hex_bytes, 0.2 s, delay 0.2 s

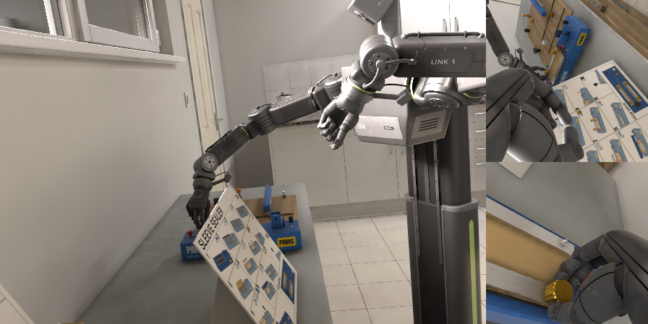R -182 450 1413, 0 100 2, -35 2 -93, 17, tips 11 23 104, 20 53 105, 5 52 104, -8 33 49, -18 33 44. L 163 167 919, -53 82 -22, 9 -21 -97, 0, tips 15 -31 91, 16 -48 92, 6 -37 62, -8 -34 56, -18 -33 50. Base. Camera 535, -2 18 98, 99 13 0

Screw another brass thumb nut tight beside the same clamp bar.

7FF8058028067F4B82FAC8008008008008008008008008008008008008008008007FE802804800800800FFF800800800800800800800800800800800800800800800800800800
